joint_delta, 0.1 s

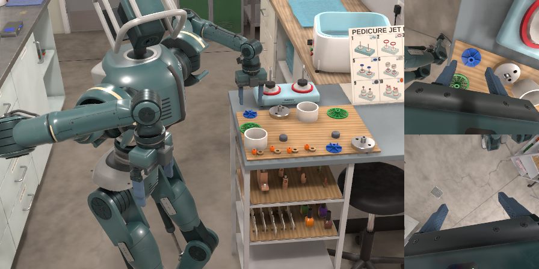R joints 14 111 9 121 -60 99 -148, 299 -376 291, 0 0 -100, 0 100 0, 110. L joints 87 125 -99 134 83 -81 -43, 183 464 73, 0 0 -100, 79 61 0, 62. Torso joints 431. Base. Camera 873 -1181 1040, -41 74 -53, 89 46 -4

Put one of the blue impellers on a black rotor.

R499502502498502501499500 L487493465496476540510500 T498 B500500500
